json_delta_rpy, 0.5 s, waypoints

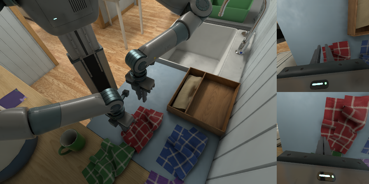R 510 -50 13, 0 0 -100, 92 38 0, 2. L 443 107 59, 0 0 -100, 92 38 0, 19. Base. Camera 802 -78 669, -54 25 -81, 55 83 -11

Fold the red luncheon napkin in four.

{"right": {"position": {"x": 0.6, "y": -1.8, "z": 5.4}, "rotation": {"roll": 4.6, "pitch": 1.8, "yaw": 0.1}, "grip": 0.02}, "left": {"position": {"x": 0.2, "y": 0.1, "z": -0.1}}}
